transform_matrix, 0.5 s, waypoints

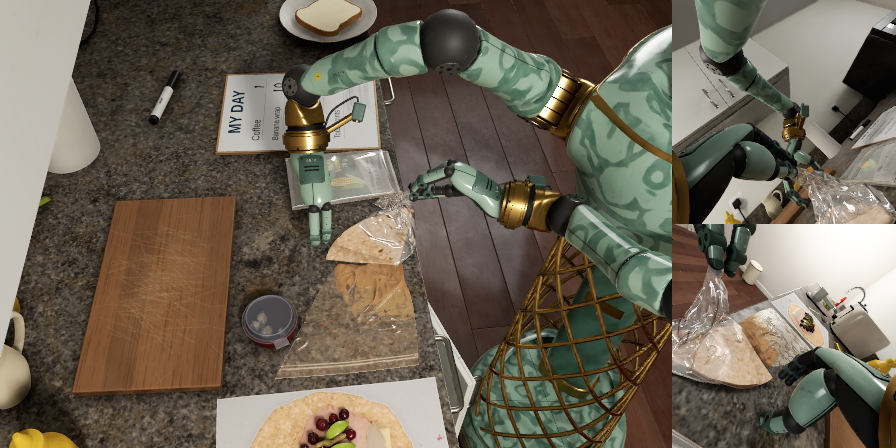R 374 -354 40, 0 0 -100, 71 71 0, 45, tips 12 11 104, 18 68 105, 3 69 105. L 279 -253 101, 36 -73 -57, -25 51 -82, 0, tips 13 -37 105, 18 -46 107, 3 -40 105. Camera 792 71 779, -45 -43 -78, -66 75 -2
right matrix: -0.707 0.707 -0.001 0.374 0.707 0.707 0.001 -0.354 0.001 0.000 -1.000 0.040; gripper: 0.045; thumb: 0.012 0.011 0.104; index: 0.018 0.068 0.105; middle: 0.003 0.069 0.105
left matrix: -0.896 -0.255 0.364 0.279 -0.444 0.513 -0.735 -0.253 0.001 -0.820 -0.572 0.101; gripper: 0.000; thumb: 0.013 -0.037 0.105; index: 0.018 -0.046 0.107; middle: 0.003 -0.040 0.105

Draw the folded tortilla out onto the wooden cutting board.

right matrix: -0.708 0.706 -0.002 0.362 0.706 0.708 0.002 -0.326 0.003 0.000 -1.000 0.032; thumb: 0.013 0.010 0.104; index: 0.017 0.068 0.105; middle: 0.003 0.068 0.105
left matrix: -0.900 -0.212 0.380 0.255 -0.435 0.438 -0.787 -0.219 0.000 -0.874 -0.486 0.060; thumb: 0.014 -0.055 0.098; index: 0.017 -0.032 0.101; middle: 0.004 -0.036 0.102
